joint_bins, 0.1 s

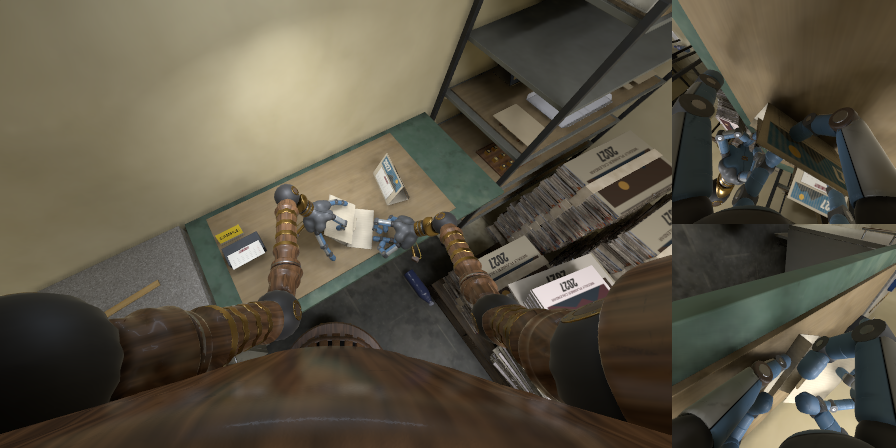R joints 65 19 -76 56 75 -69 -94, 551 -164 23, 7 76 -65, 32 60 74, 14, tips 0 0 179, 34 0 132, 0 34 132, -34 0 132. L joints -60 18 71 70 20 -86 -115, 567 -11 74, -6 -61 -79, 22 77 -61, 13, tips 0 24 163, 116 0 177, -1 -8 158, -116 0 177. Torso joints 736. Camera 98 -2 1099, 43 0 -90, 0 -100 0

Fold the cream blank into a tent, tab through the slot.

128 128 128 128 128 128 128 21 128 128 128 128 128 128 128 128 128 128 128 128 119 127 125 134 116 130 141 0 128 128 128 128 128 128 128 128 128 128 128 128 128
